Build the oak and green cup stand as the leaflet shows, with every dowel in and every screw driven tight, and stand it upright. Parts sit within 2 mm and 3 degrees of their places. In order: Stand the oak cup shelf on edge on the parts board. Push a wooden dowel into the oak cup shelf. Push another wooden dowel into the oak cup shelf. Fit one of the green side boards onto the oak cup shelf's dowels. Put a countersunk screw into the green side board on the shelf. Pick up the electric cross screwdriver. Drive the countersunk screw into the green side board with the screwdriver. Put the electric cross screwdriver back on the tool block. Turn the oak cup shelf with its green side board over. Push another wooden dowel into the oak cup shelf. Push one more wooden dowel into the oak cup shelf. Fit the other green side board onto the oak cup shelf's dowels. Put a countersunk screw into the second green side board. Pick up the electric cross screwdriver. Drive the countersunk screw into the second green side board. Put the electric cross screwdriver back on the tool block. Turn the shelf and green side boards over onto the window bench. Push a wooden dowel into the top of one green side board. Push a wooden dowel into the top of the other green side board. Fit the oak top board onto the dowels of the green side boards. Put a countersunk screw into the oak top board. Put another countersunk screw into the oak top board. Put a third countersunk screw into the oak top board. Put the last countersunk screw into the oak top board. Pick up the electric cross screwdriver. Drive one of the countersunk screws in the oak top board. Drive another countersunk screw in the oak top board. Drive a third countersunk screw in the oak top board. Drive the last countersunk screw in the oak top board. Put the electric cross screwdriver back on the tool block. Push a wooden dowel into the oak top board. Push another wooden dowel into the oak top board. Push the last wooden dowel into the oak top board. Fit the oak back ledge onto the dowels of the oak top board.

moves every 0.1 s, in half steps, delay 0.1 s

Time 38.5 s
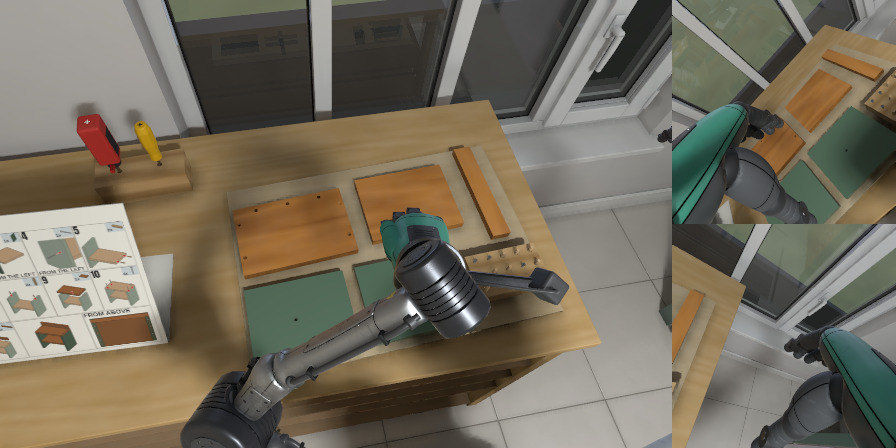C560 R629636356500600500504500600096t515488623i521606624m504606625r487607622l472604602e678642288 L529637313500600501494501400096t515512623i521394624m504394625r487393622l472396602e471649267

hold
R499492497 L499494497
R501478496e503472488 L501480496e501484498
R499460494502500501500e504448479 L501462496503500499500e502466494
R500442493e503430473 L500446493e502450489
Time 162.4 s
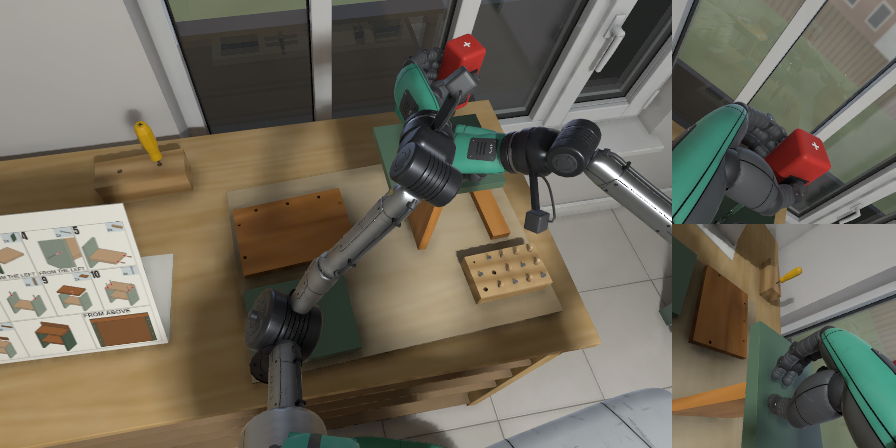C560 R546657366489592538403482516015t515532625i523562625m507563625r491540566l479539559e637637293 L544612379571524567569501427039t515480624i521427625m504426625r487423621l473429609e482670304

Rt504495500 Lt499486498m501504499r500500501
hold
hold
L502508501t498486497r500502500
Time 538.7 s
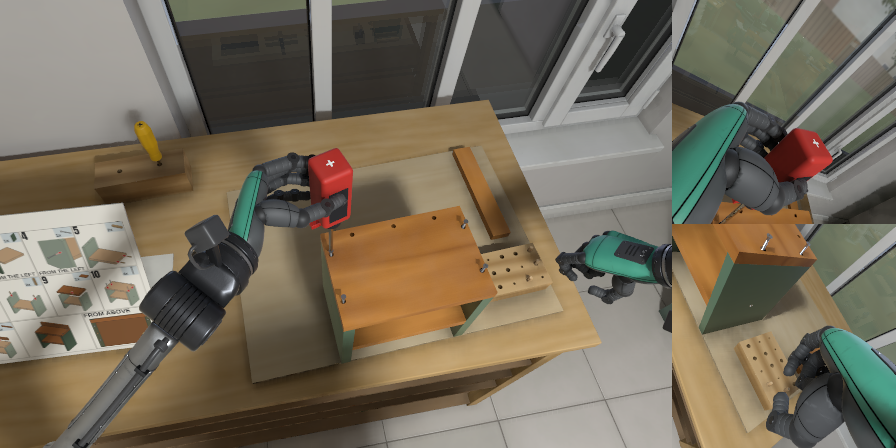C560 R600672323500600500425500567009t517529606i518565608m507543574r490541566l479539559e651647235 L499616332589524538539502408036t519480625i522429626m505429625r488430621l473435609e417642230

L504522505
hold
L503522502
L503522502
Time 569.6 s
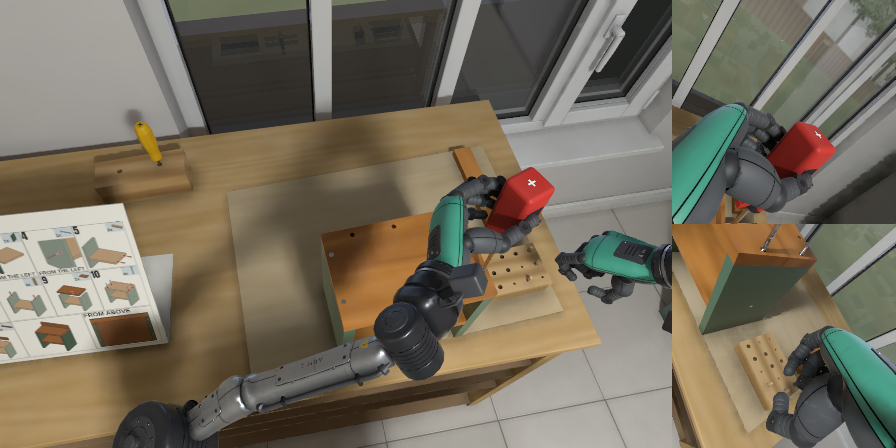C560 R600672323500600500425500567009t517529606i518565608m507543574r490541566l479539559e651647235 L557619325591519536535510407035t526477624i521427626m504429625r487432622l472435609e451654262

L508530503
hold
Le495500497
hold
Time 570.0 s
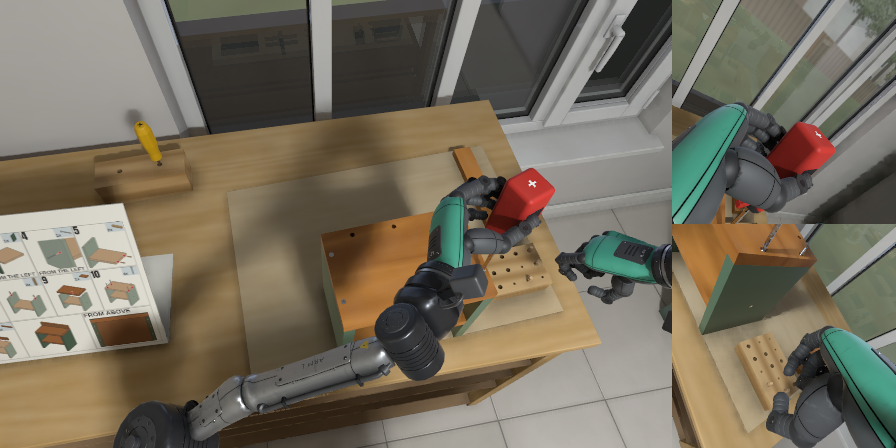C560 R600672323500600500425500567009t517529606i518565608m507543574r490541566l479539559e651647235 L557619325591520536535510407035t526477624i521427626m504429625r487432622l472435609e451654262

L508530503
hold
hold
hold
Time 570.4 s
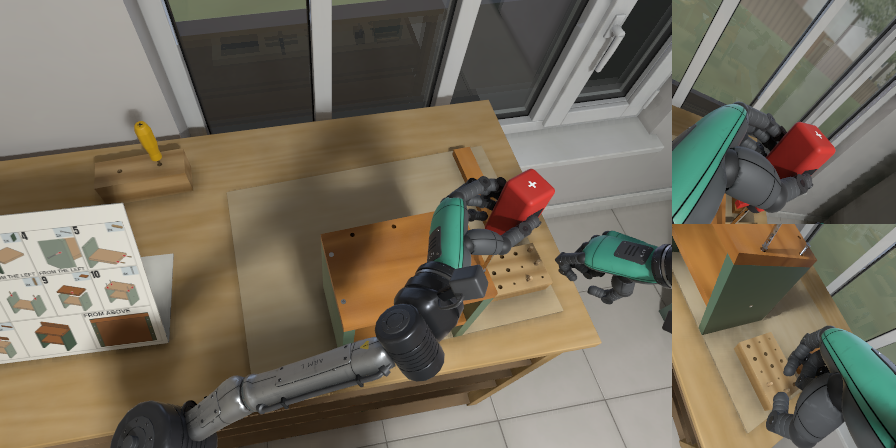C560 R600672323500600500425500567009t517529606i518565608m507543574r490541566l479539559e651647235 L557619325591519536535510407035t526477624i521427626m504429625r487432622l472435609e450654262

L507530504
hold
hold
hold
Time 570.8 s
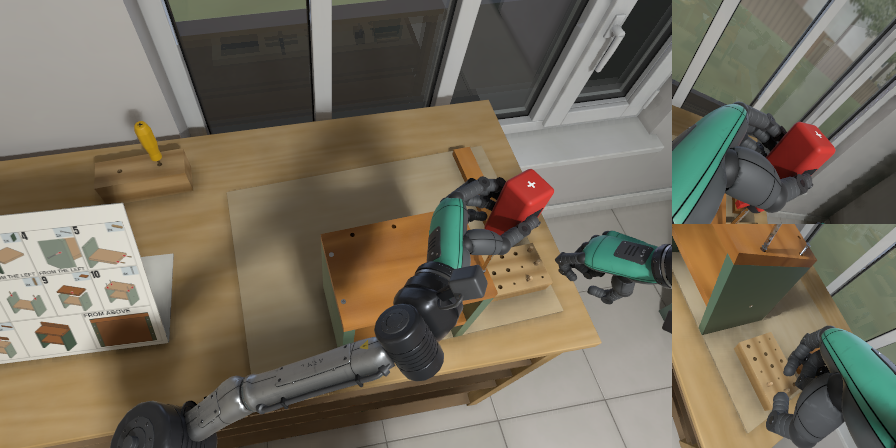C560 R600672323500600500425500567009t517529606i518565608m507543574r490541566l479539559e651647235 L557619325591520536535510407035t526477624i521427626m504429625r487432622l472435609e450654262

L508530503
hold
L508530503
hold
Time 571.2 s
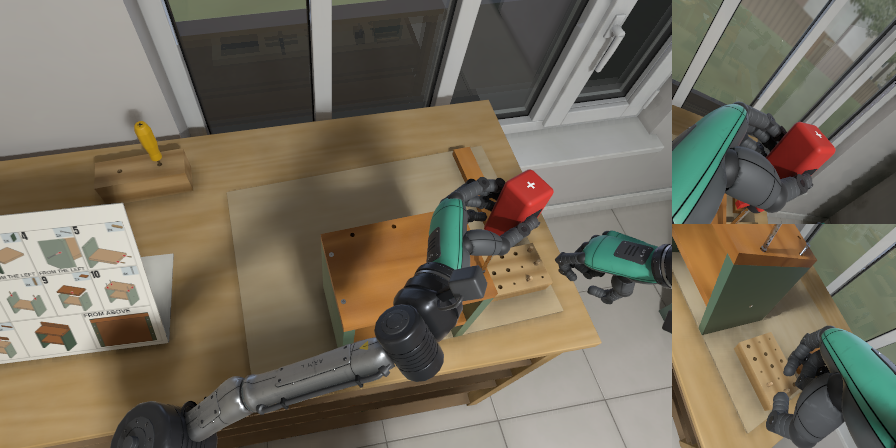C560 R600672323500600500425500567009t517529606i518565608m507543574r490541566l479539559e651647235 L557620325591519537535510407035t526477624i521427626m504429625r487432622l472435609e450654262

hold
hold
L508530503
L508530503
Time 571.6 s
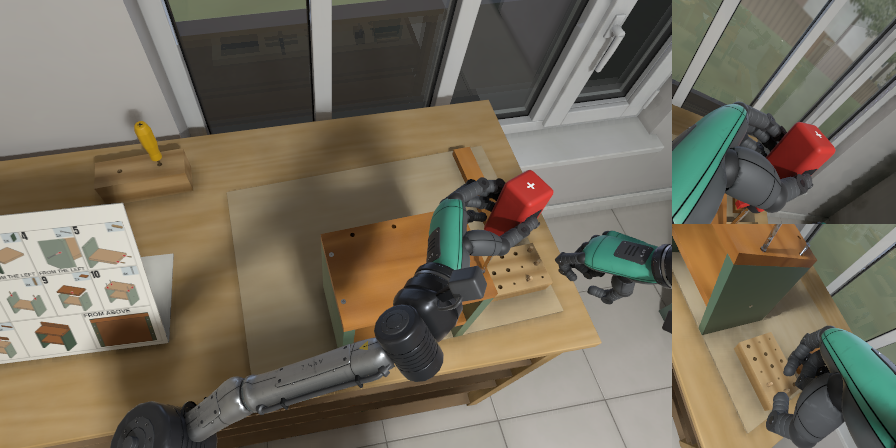C560 R600672323500600500425500567009t517529606i518565608m507543574r490541566l479539559e651647235 L557620325591519536535510407035t526478624i521427626m504429625r487432622l472435609e450654262

hold
L509530504
hold
L508532503
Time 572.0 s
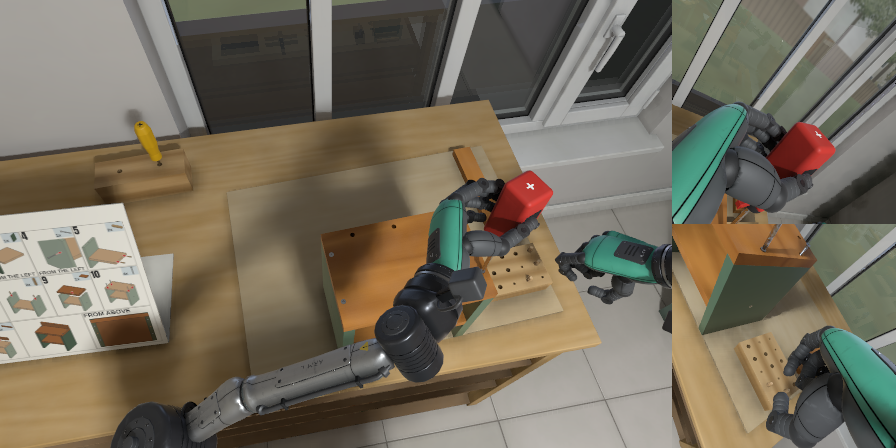C560 R600672323500600500425500567009t517529606i518565608m507543574r490541566l479539559e651647235 L557620325591519537535510407035t526478624i521427626m504429625r487432622l472435609e450654262

hold
hold
hold
L508532505
